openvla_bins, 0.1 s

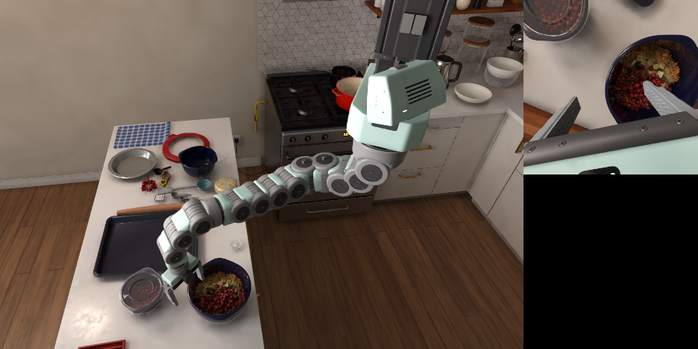R -254 393 1271, 5 71 71, 64 -57 52, 110. Base. Camera 1337, 0 -75 -66

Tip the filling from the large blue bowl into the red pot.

128 128 128 128 128 128 255 135 137 125
